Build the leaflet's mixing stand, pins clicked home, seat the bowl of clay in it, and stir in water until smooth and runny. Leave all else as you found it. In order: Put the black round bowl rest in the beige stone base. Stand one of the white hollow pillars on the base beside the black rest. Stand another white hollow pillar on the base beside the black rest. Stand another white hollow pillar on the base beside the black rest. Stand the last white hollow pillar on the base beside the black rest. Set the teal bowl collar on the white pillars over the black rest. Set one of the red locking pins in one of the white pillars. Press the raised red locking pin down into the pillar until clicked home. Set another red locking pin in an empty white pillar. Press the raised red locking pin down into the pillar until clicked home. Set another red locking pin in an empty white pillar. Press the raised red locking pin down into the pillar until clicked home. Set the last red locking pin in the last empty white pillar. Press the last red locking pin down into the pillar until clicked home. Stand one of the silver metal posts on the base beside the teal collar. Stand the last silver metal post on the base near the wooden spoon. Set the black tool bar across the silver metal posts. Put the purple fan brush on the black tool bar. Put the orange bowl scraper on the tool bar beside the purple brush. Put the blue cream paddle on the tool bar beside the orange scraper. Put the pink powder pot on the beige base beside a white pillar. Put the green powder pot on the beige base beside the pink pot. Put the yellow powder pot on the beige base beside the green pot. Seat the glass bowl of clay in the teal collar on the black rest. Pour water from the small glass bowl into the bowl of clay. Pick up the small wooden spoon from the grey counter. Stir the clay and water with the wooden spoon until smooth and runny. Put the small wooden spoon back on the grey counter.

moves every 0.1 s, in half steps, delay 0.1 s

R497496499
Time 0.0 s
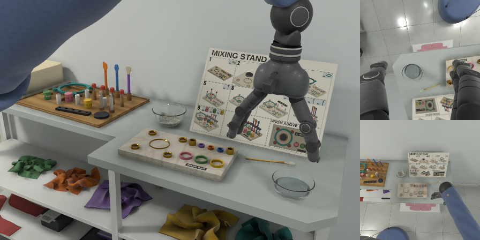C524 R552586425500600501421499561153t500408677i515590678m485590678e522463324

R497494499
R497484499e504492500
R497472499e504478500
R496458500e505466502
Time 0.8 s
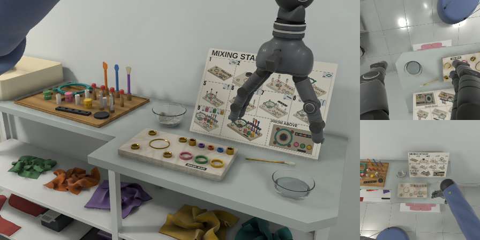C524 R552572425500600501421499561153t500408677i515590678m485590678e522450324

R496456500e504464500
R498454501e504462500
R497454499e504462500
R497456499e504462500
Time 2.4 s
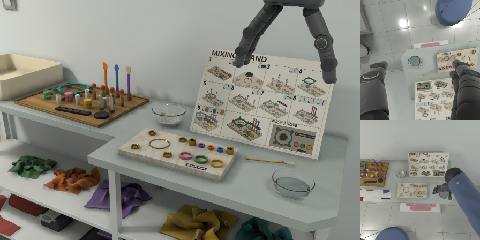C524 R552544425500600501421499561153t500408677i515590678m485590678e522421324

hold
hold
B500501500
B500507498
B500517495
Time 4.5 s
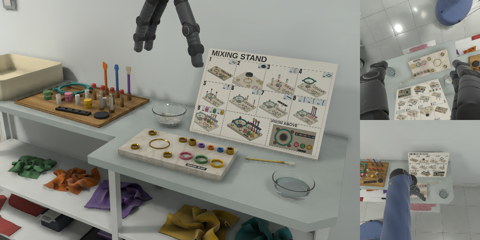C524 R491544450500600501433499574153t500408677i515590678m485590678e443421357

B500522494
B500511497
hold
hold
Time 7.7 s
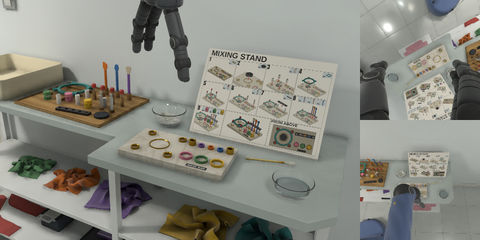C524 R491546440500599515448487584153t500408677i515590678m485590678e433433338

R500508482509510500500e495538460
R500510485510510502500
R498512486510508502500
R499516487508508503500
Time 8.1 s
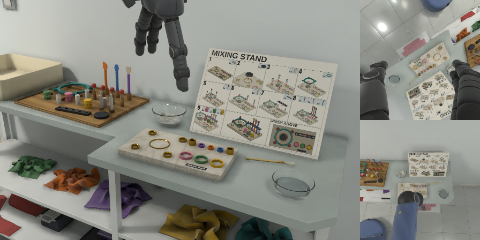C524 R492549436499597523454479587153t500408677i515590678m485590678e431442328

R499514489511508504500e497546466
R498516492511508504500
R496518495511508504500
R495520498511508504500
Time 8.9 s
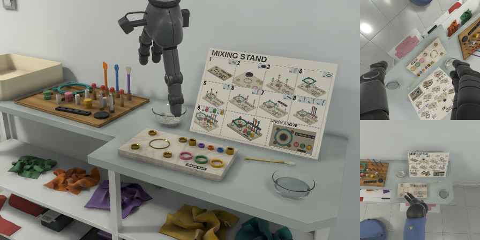C524 R491558436497592539466463586153t500408677i515590678m485590678e430464314

R491524518511506506500e506570480
R489524523511506506500e507572481
R489524527514506507500e507570486
R487524533514504507500e508570489
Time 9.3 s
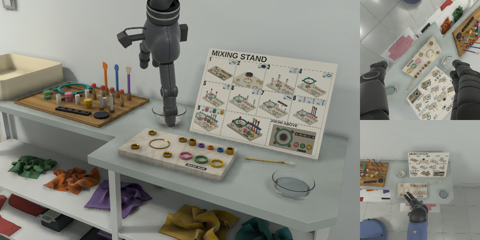C524 R490564441495588547472454584153t500408677i515590678m485590678e431478311

R485524538512502507500e513570494
R483522543512502507500e515572500
R483522548512502507500e515570500
R483520552513502505500e515570508
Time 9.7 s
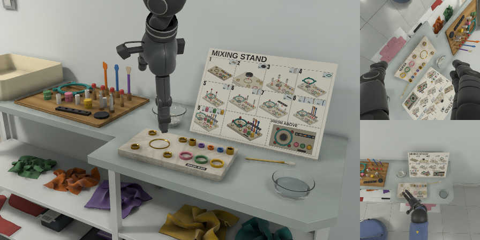C524 R487569450491583555476444580153t500408677i515590678m485590678e434493310

R481520558511500506500
R477516564512500507500
R475516565512500507500
R474514567512498507500e522554523
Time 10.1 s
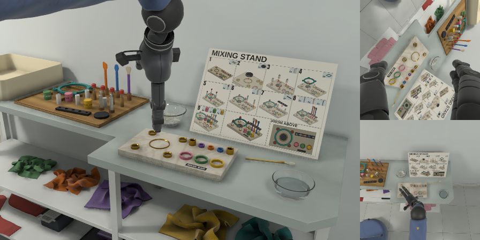C524 R483573462487577562479437575153t500408677i515590678m485590678e439508314

R471512571512496507500e524552528
R470510573511496508500e528554536
R466510573508494507500e527552538
R464508574508494507500e529550544
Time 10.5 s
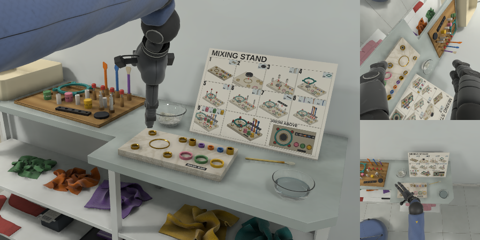C524 R478576477480572567481430569153t500408677i515590678m485590678e445520322

R463508577508492507500e532546549
R461508578506492508500e531546552
R459506577505490506500e533540557
R454504577505488506500e532538560
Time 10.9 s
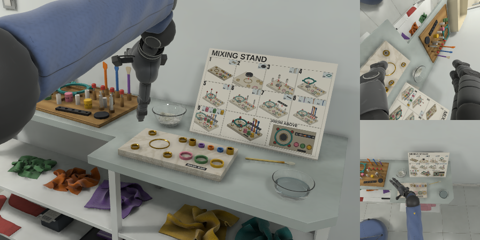C524 R470578494472568568480426565153t500408677i515590678m485590678e452529334

R452502577503488507500e535530565
R450502578503488505500e534526568
R450500577502488504500e533524571
R447498576502486504500e533516571
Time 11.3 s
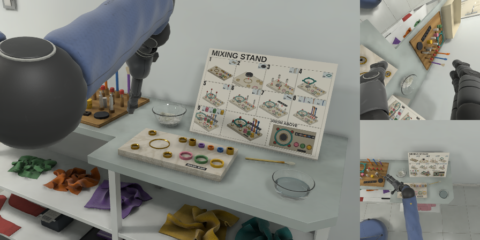C524 R461579508464565567478425562153t500408677i515590678m485590678e458534345

R446494574499486503500e533510575
R445492572499486503500e532506578
R444492570498486501500e530502579
R444492568497486499500e529500581
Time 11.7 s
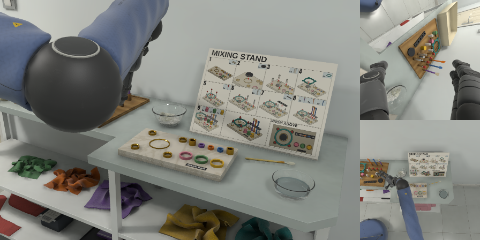C524 R449578525455565562473424560153t500408677i515590678m485590678e467537365

R442488565497484499500e528494584
R441488563496484497500e526484579
R442488560496486497500e524478579
R443488558496486495500e522476580
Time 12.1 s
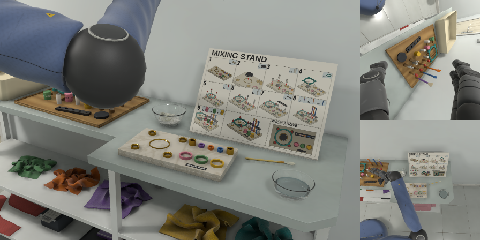C524 R437576538450567555465426558153t500408677i515590678m485590678e473534383

R443488553496486495500e519474579
R446488550495486494500e518468580
R447488547492486493500e515466584
R448490544492486493500e512464583
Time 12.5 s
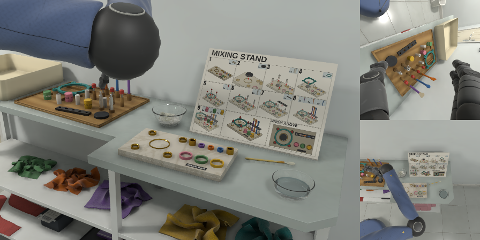C524 R427575549447571547457430557153t500408677i515590678m485590678e477528400

R449490542494486492500e510458577
R453490537493486490500e506452570
R455490532493488490500e505452573
R457492531492488488500e502452574
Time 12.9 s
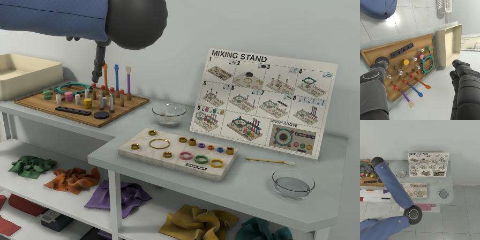C524 R417574556448576538447436556153t500408677i515590678m485590678e478518416

R461492529492488488500e500448571
R464492526492488488500e498444567
R466494522492490488500e496448562
R468490522491490486500e494444562
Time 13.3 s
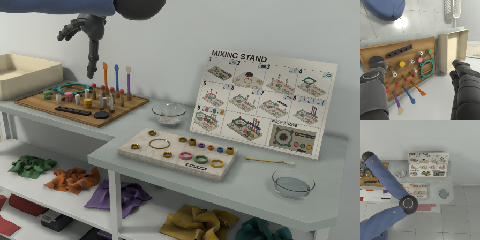C524 R410573562452582529437444554153t500408677i515590678m485590678e478507431

R471496518491492486500e489450561
R475494516493492486500e488448554
R479490516493492486500e488438550
R480496514491492486500e484444551
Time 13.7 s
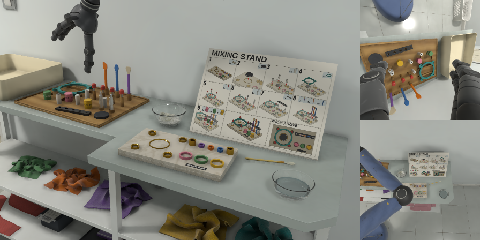C524 R405573565458588522429454553153t500408677i515590678m485590678e475495443

R484492512493494486500e484446545
R487494510493494486500e480450547
R489494510493494486500e479448545
R493496508493494486500e479452541
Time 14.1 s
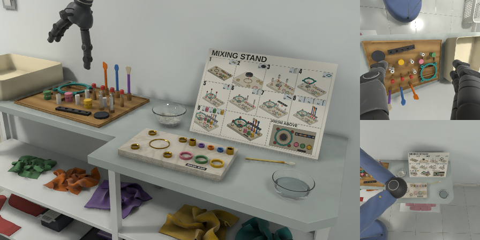C524 R403572567466593515423464552153t500408677i515590678m485590678e471484453

R493494508493496486500e478452539
R494494505493496486500e478454537
R498492505493496486500e478452533
R498492505494496487500e477456531
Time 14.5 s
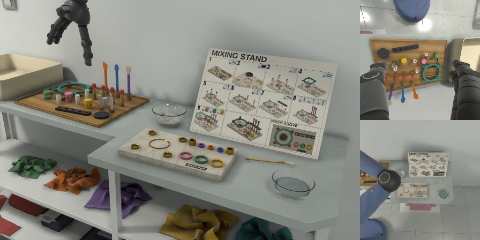C524 R403571568474596511418473551153t500408677i515590678m485590678e468476459

R500492504494498487500e478458528
R502492504496498486500e477460526
R504492503496498486500e478462524
R503492501495498489500e478466524
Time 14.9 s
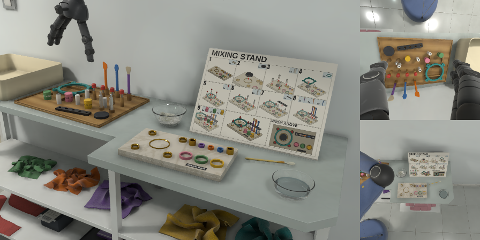C524 R404570569483598507415482550153t500408677i515590678m485590678e463466465

R501492502495498489500e480470523
R504492503497498488500e481472520
R504492503498498490500e482474517
R503490501497500493500e483474515
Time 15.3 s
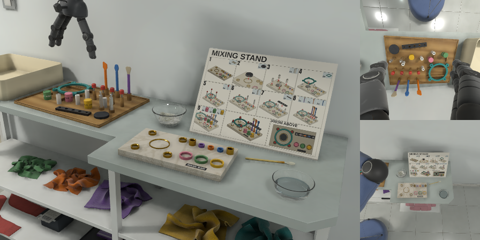C524 R406569570491600503414490549153t500408677i515590678m485590678e457457470

R503492501497500493500e483478515
R503494501498498492500e484482514
R503492501498498492500
R503492501497500493500
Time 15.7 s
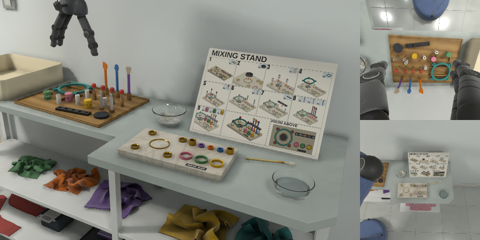C524 R407568570496600502413496549153t500408677i515590678m485590678e454453473

R501494502497500495500e488488512
R500496500498500496500e490488507
R500494500500500496500
hold
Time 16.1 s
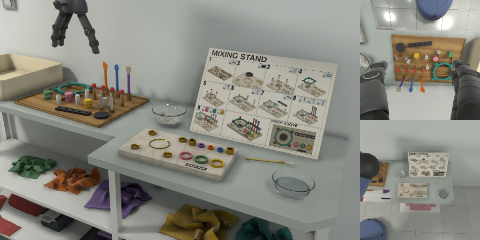C524 R408568570499600500413499549153t500408677i515590678m485590678e452450474

R500496500499500498500
hold
hold
hold
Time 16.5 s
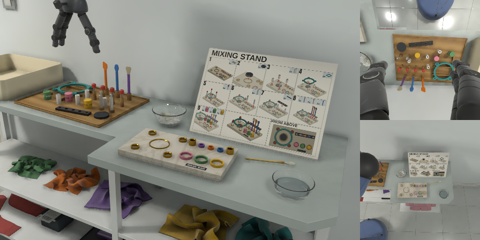C524 R409567570500600500413500549153t500408677i515590678m485590678e451449475

hold
R496498500
R494496501
R494496501
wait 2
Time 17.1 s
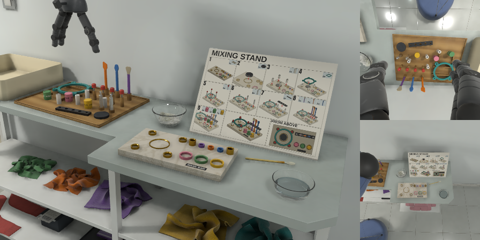C524 R408567570500600500413500549153t500408677i515590678m485590678e451449475

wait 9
R502508495500492500500t500506500i500494500m500494500
R510520489500480500500t500512500i500488500m500488500
R521538479500466500500t500511500i500489500m500489500
R530548475500456500500t500510499i500490499m500490499
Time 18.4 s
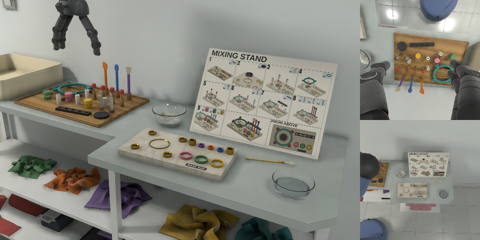C524 R411571568500600500407500537139t500419677i515579679m485579679e453451473

R537560470500448500500t500507499i500489499m500489499e519520480
R541566465500442500500t500506500i500489500m500489500
R543572464500440500500t500506500i500488500m500488500
R543576464502440499500t500507500i500487500m500487500
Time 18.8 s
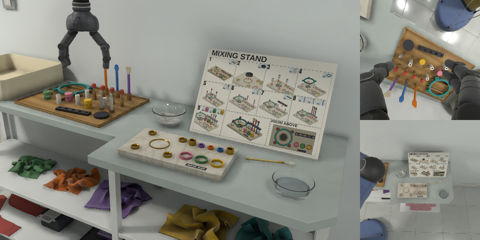C524 R420585561499600500400499498118t500427677i515567678m485567678e457456469

R543578464501440497500t500508500i500488500m500488500e521532484
R541576465501442497500t500508500i500488500m500488500e517528485
R533572471500448500500t500508500i500488500m500488500e515530491
R524566476500460500500t500509500i500488496m500488496
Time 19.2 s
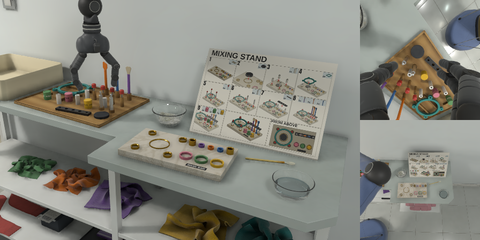C524 R429602554500600500409500458093t500436677i515552678m485552678e461462466

R516550486500476500500t500509500i500490493m500490493
R506536493t500510500
R500518500t500510500
Rt500511494
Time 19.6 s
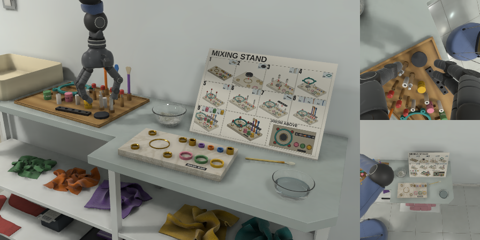C524 R431611552500600499415499448072t500448677i515542671m485542671e463467466

Rt500504500i500497499m500497499
R496496500t500516498i500488497m500488497
R497500499t500504498i500499500m500499500
R497512499t500513495i500494499m500494499
